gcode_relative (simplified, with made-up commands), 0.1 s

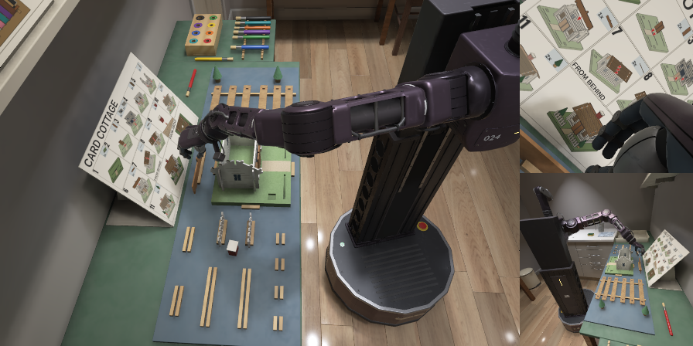R -123 -700 110, -22 -3 -98, -32 -94 11, 14, tips 13 26 105, 20 53 106, 6 53 105, -8 34 56, -18 32 50. Base. Camera 558 -627 877, -60 9 -80, 21 98 -5

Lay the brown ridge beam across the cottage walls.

G91 G1 X-0.8 Y-1.2 Z-11.2 A0.2 B0.1 C0.7 S14.5
